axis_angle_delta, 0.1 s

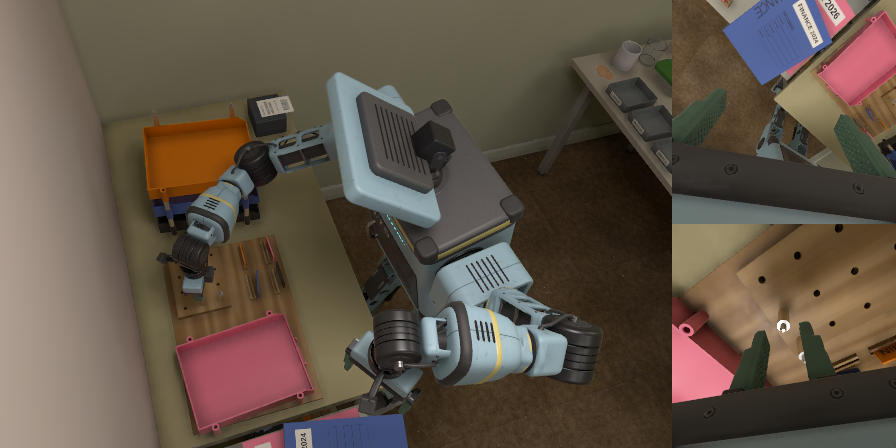R 558 -168 105, 0 0 -100, -43 -90 0, 32. L 358 371 569, 1 -1 -100, 45 -89 1, 110. Base. Camera 649 627 1611, -29 -47 -83, -91 42 8

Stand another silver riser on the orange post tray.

right position: 0.0 0.0 -0.4
base: 0.0 0.0 0.0
